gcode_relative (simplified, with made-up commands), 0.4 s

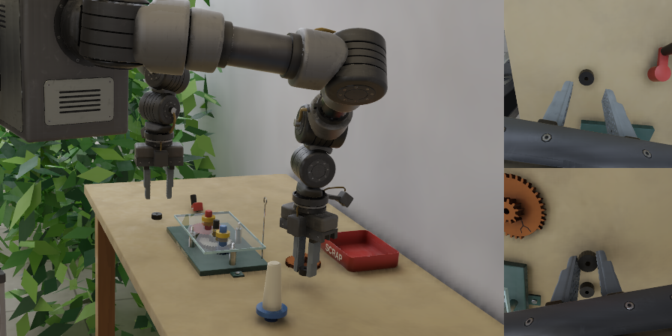R 488 -235 38, 0 0 -100, 16 -99 0, 23. L 419 251 64, 0 -1 -100, 94 -35 0, 40. Base. Camera -437 -1348 627, 56 79 -26, 82 -56 5

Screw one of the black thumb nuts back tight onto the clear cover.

T1 G91 G1 X-0.5 Y8.1 Z77.7 A-0.3 B-0.1 C5.3 S0.0
